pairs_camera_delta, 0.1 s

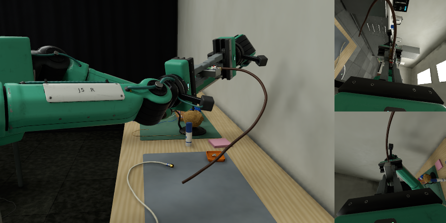R 87 -97 735, 58 -38 72, 12 91 39, 16. L 106 -114 768, -57 37 -73, -12 -92 -37, 10. Camera 441, 0 -97 -26

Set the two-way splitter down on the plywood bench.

R: position x=+0 y=+0 z=+0 rotation rx=+0.2 ry=+0.2 rz=+0.2 grip=-16 | L: position x=+0 y=+0 z=-1 rotation rx=-0.2 ry=-0.2 rz=-0.2 grip=-10
